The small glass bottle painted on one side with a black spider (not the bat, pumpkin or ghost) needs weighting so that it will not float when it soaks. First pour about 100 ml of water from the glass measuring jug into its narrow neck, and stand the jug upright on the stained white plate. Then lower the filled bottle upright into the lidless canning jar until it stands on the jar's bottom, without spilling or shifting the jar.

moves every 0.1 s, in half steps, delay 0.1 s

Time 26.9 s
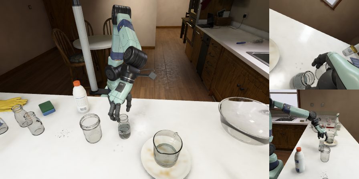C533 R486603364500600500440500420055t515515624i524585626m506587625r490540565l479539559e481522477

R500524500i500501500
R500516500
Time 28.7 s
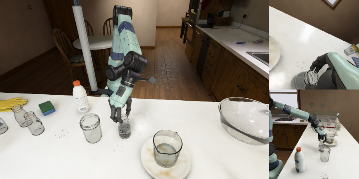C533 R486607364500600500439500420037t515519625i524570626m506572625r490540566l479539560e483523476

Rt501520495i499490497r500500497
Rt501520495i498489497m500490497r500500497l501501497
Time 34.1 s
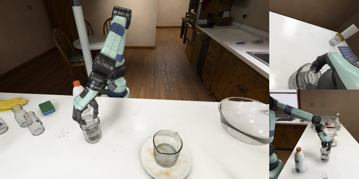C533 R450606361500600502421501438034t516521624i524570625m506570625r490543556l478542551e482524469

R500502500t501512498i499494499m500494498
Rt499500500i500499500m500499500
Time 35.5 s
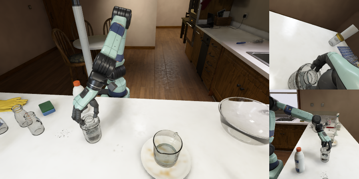C533 R450605361499600502421501438042t515518624i524575625m506575626r490543556l478542551e482524469

R500434500m500502500
R500418500t500503500m500497499r500499504l501498502
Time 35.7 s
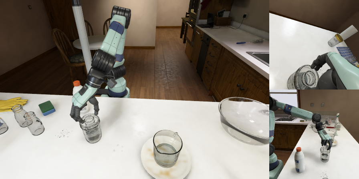C533 R450601361500600503421501439051t515512625i524575625m506580627r490543556l478542551e482524470

R500412500t500506500m500496499l500499503
R500416500t500506500r500498507l500498506
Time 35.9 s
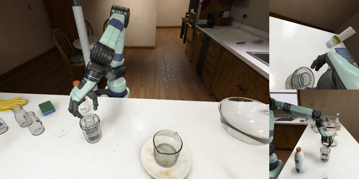C533 R450594361500600502421501439048t516513625i524575625m506577626r490542558l479541552e480523472

R500432500
R500452500r500501503l500500503
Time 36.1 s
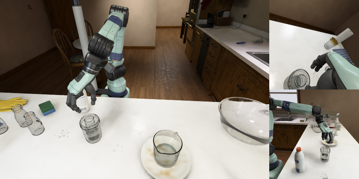C533 R450586361500600502421501439044t516517625i524575625m506576626r490541562l478540556e479522473

R500472500r500500502l501500502
Rr500500502
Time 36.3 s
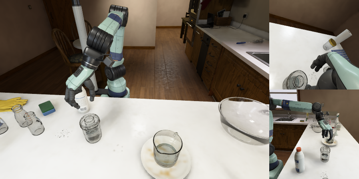C533 R450582361500600503421501438043t516517625i524575625m506576626r490542563l478540558e478522474

hold
Rr500499501l500500501
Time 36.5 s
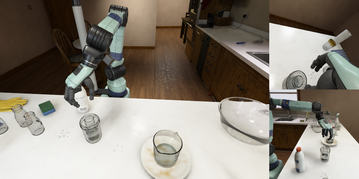C533 R450582361500600503421501438043t516517625i524575625m506576626r490541565l479539559e478522474

Rr500499501
hold
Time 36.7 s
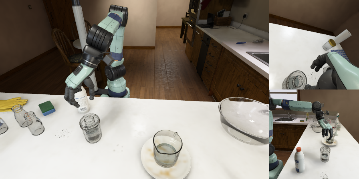C533 R450582361500600503421501438043t516517625i524575625m506576626r490541565l479539559e478522474

hold
R500498500
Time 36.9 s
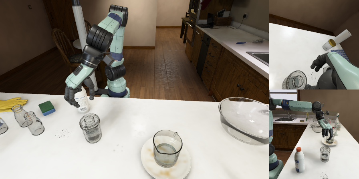C533 R450582361500600503421501438043t516517625i524575625m506576626r490540566l478539559e478522474

hold
hold
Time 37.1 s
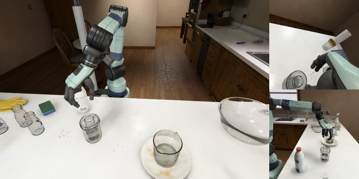C533 R450581361500600503421501438043t516517625i524575625m506576626r490540566l478539559e478522474

hold
hold
